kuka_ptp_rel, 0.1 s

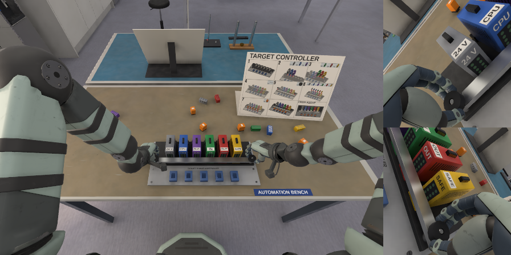R joints 126 33 -5 119 -22 15 -64, 448 -244 873, 0 5 -100, 87 49 3, 21, tips 10 21 104, 22 55 105, 6 56 105, -8 34 49. L joints 123 4 15 126 15 39 6, 445 147 872, -1 -6 -100, -100 0 1, 22, tips 12 -25 104, 21 -59 105, 5 -59 105, -8 -34 50. Torso joints 768. Base. Head 0 53. Camera 130 -1 1493, 60 0 -80, 0 -100 0

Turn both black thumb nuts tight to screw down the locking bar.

R: PTP_REL {A1 -0.03, A2 -1.41, A3 2.28, A4 1.86, A5 5.68, A6 5.75, A7 9.89}
R: GRIP(6.5)
R: SET_thumb({thumb_x 1.6, thumb_y 0.2, thumb_z 0.0})
R: SET_index({index_x -1.1, index_y -0.1, index_z -0.1})
L: PTP_REL {A1 -0.33, A2 3.33, A3 -2.90, A4 -1.02, A5 -8.99, A6 -3.43, A7 -14.62}
L: GRIP(6.9)
